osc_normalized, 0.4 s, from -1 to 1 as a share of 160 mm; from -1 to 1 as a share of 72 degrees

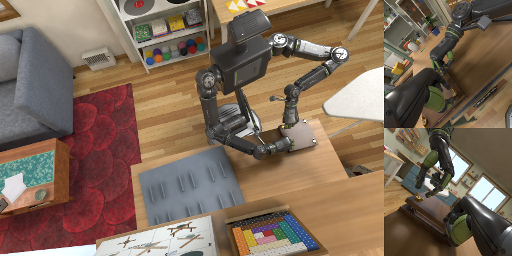R 483 67 900, 6 60 -80, 9 79 61, 0, tips 21 44 80, 17 50 125, 6 44 74, -10 40 67, -22 38 60. L 386 101 930, 0 0 -100, -91 41 0, 11, tips 15 -28 124, 15 -65 125, 7 -44 74, -10 -40 66, -21 -39 60. Base. Camera 728 -483 2226, -42 6 -91, 44 89 -14

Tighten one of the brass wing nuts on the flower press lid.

[0.001, -0.007, 0.000, 0.000, 0.000, 0.000, 1.00, 0.000, 0.000, 0.000, 0.000, 0.000, 0.000, 0.000, 0.000, 0.000, 0.000, 0.000, 0.000, 0.000, 0.000, 0.000, 0.003, -0.007, 0.003, -0.006, -0.006, 0.357, 0.76, 0.000, 0.000, 0.000, 0.000, 0.000, 0.000, 0.000, 0.000, 0.000, 0.000, 0.000, 0.000, 0.000, 0.000, 0.000, 0.000, 0.000, 0.000]
